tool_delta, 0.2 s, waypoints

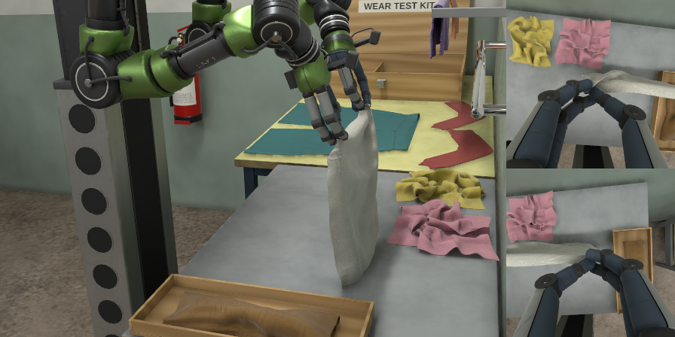R 129 314 1030, 34 93 -11, -33 0 -95, 0, tips 0 -2 141, 12 2 144, -12 4 145. L 205 314 1251, 34 93 -12, -33 0 -94, 0, tips 0 6 145, 12 -6 147, -12 3 145. Base. Camera 1405, -2 34 94, 100 5 0

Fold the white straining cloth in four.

R436500527500498500500t500511494i500490495m500487493 L436500526500498500500t500480489i500518491m500514492 B500500500
